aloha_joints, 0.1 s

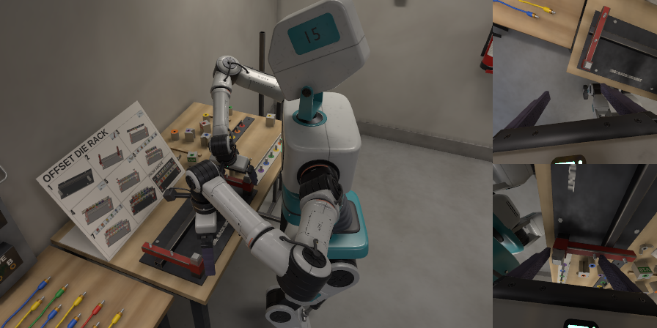R joints 112 6 -112 108 -62 91 23, 295 -93 76, -16 -44 -88, 94 -35 0, 122. L joints 145 74 -123 122 -68 100 -127, 335 335 193, 0 0 -100, 11 -99 0, 128. Torso joints 311. Base. Camera 194 964 1004, 5 -77 -63, -100 -6 -1
[2.532, 1.290, -2.150, 2.136, -1.179, 1.740, -2.224, 1.00, 1.952, 0.102, -1.958, 1.890, -1.088, 1.594, 0.394, 0.95, 0.311, 0.000, 0.000, 0.000]

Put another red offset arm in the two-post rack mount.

[2.532, 1.290, -2.150, 2.136, -1.179, 1.740, -2.223, 1.00, 1.973, 0.111, -1.936, 1.891, -1.065, 1.617, 0.388, 0.64, 0.311, 0.000, 0.000, 0.000]
